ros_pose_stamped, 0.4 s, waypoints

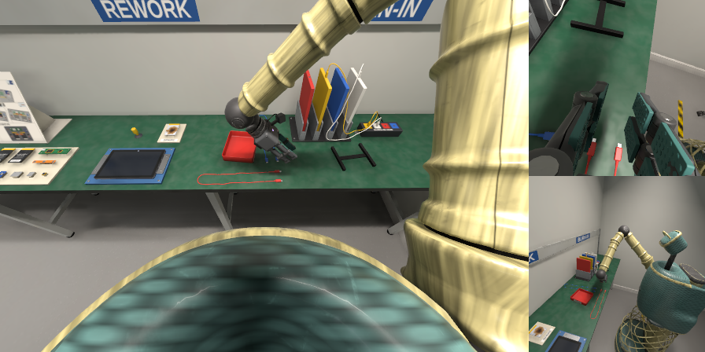R 569 -90 131, 0 -69 -73, -100 -1 1, 32. Base. Camera 123 0 609, 58 0 -81, 0 -100 0
pose: {position: {x: 0.5695, y: -0.0896, z: 0.1307}, orientation: {x: 0.663, y: -0.651, z: 0.259, w: 0.264}}
gripper: {position: 0.0317}
base: {forward: 0.0000, left: 0.0000, turn_left: 0.000}

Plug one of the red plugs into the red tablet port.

pose: {position: {x: 0.5354, y: -0.0398, z: 0.0771}, orientation: {x: 0.644, y: -0.622, z: 0.324, w: 0.307}}
base: {forward: 0.0001, left: 0.0000, turn_left: 0.000}
